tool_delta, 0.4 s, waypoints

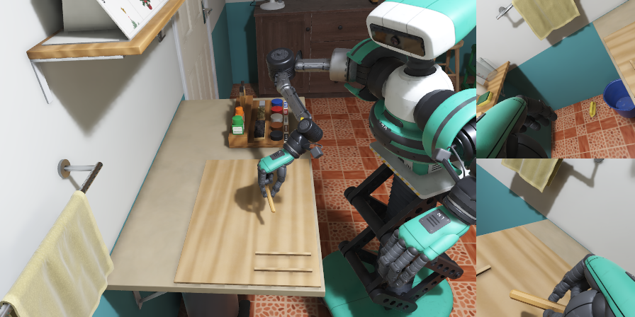R 32 750 867, -17 96 -21, -96 -21 -20, 1, tips 15 35 124, 16 57 125, 7 44 63, -10 41 57, -21 40 52. L 273 595 467, 0 100 1, 97 0 24, 85, tips 15 3 125, 21 -97 125, 4 -97 125, -12 -97 122, -28 -98 106. Base. Camera 857, -5 58 81, 100 8 0

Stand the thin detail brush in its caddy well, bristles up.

R413523457493483479499t501513495i502487495m500501499r500502499l500501499 L500500499500500500499i500500500m500500500r500501500 B500500500
